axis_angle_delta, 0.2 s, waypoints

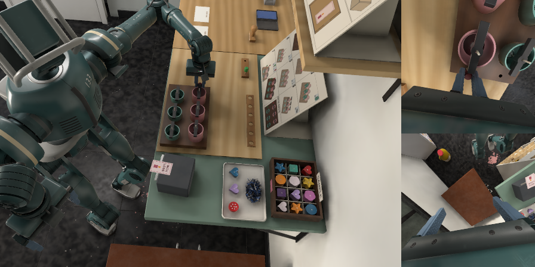R 356 -323 317, 0 0 -100, 0 100 0, 110. L 339 408 62, 0 0 -100, -91 -42 0, 17. Base. Camera 719 -362 1031, -23 49 -84, 88 48 4

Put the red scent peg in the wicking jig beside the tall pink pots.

right position: 0.0 0.0 0.0
left position: 0.0 0.0 -0.1; rotation: -0.11 0.60 -0.79 0.6; gripper: 3.0
base: 0.0 -0.1 0.0
